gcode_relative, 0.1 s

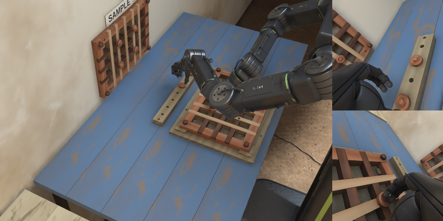R 393 9 64, 1 2 -100, 82 57 2, 38, tips 12 13 105, 20 65 105, 5 64 105, -8 34 55, -18 33 48. L 590 -60 73, -1 0 -100, -82 57 1, 39, tips 13 -14 105, 19 -65 105, 5 -65 105, -8 -34 55, -18 -33 50. Base. Camera 119 1073 1102, 31 -64 -71, -89 -45 1

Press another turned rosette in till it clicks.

T1 G91 G1 X-0.6 Y-0.6 Z6.7 A0.0 B0.0 C0.0 S39.8
T2 G91 G1 X0.2 Y-0.2 Z-0.9 A0.0 B0.0 C0.0 S38.9
